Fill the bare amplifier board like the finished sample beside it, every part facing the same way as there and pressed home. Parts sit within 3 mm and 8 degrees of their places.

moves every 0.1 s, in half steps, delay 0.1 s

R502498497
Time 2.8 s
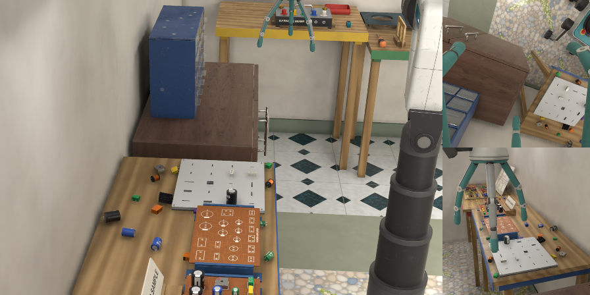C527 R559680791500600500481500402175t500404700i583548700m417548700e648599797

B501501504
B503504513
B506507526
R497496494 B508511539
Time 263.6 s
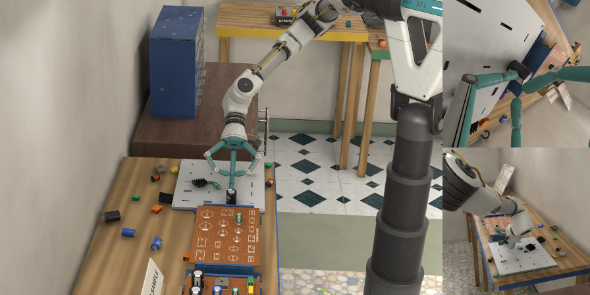C527 R515752675495561421497421439011t500497700i514508646m486508646e581655776

Rt500506499
hold
hold
Rt500504499
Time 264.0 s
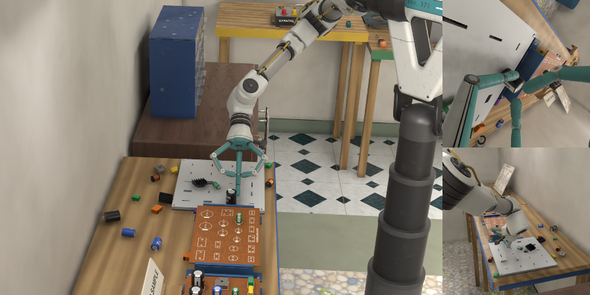C527 R518752673497561421497421439009t500500700i514508646m486508646e582655776

hold
hold
hold
hold
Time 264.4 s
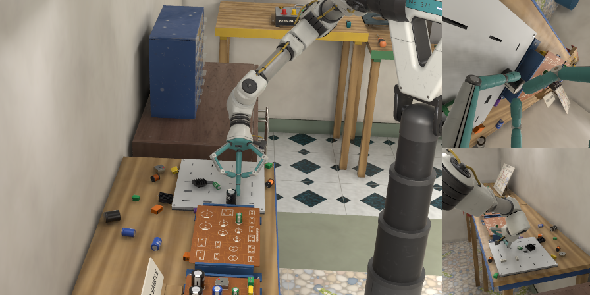C527 R518752673497561421497421439010t500501700i514508646m486508646e582655775

Rt500500499
hold
hold
hold
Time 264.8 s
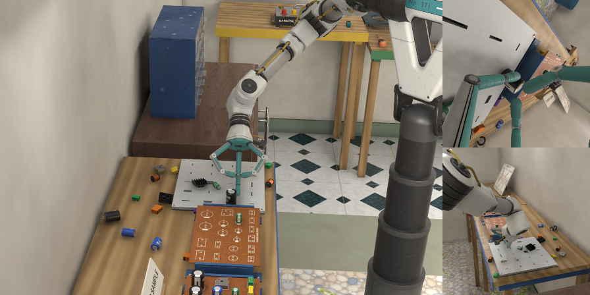C527 R518752673497561421497421439009t500501699i514508646m486508646e582656775

Rt500500501
hold
hold
hold
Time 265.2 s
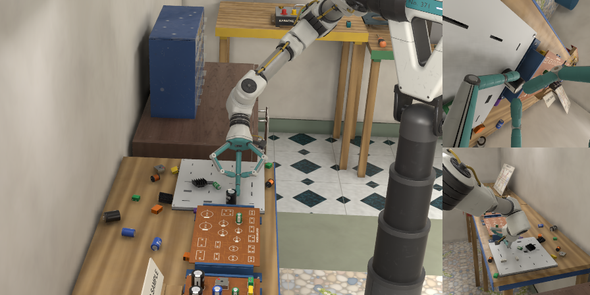C527 R518752673497561421497421439009t500500700i514508646m486508646e582656775

hold
hold
R495486497510502503500
R498476496522502501500e471452518
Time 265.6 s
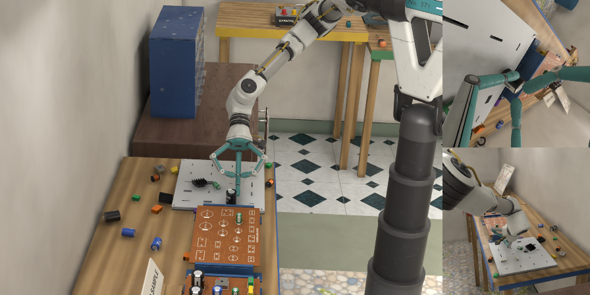C527 R518752673497561421497421439009t500500700i514508646m486508646e582655775

R499466490537500500500e464452514
R502464480547500499500e477486501
R498464471558500499500e463512484
R489466466565502498500e430522470
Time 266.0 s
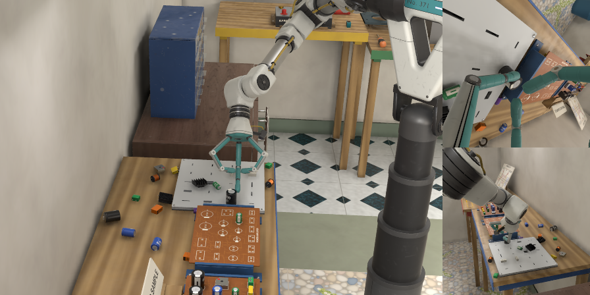C527 R518749673498577436497436423009t500500700i514508646m486508646e577649777

R483470465569502500500e389518453
R479474468569502500500t500499500e354500438
R482482478564502500500e354494429
R484488488557502500500
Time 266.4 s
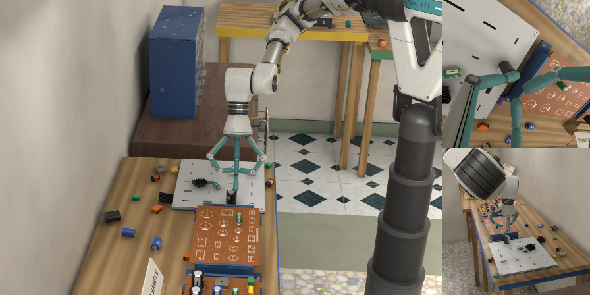C527 R516745669499595470496470405009t500500700i514508646m486508646e561653770

R488492493547502499500
R494494494535500499500
R498496496523500499500
hold
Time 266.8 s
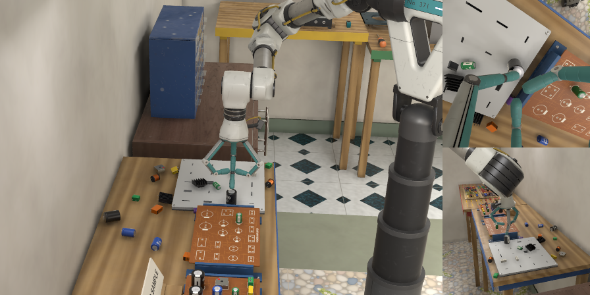C527 R514745670499600496495496400009t500500700i514508646m486508646e545656758

hold
hold
hold
Rt500490499i492495505m508495505
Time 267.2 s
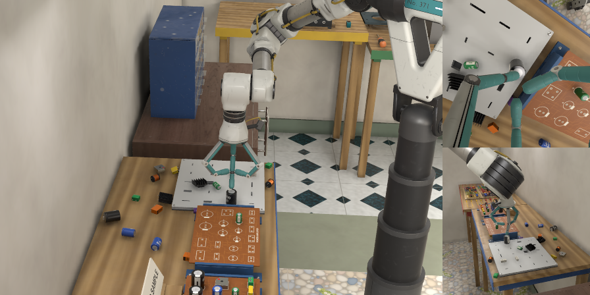C527 R514745670500600500495500400009t500500700i514508646m486508646e544658755

Rt500491498
Rt500490499i492495505m508495505
Rt500486500i492495504m508495504
Rt500484501i492495504m509496504
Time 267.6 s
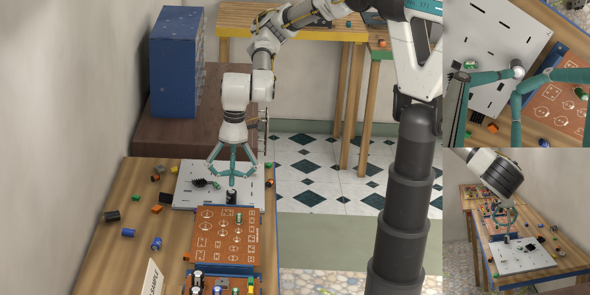C527 R514745670500600500495500400004t500489698i506503652m494503652e544658755

Rt500484501i491496504m509496504
Rt500485501i492497504m508498505
Rt500490500i493498505m506500505
Ri495500505m504501506
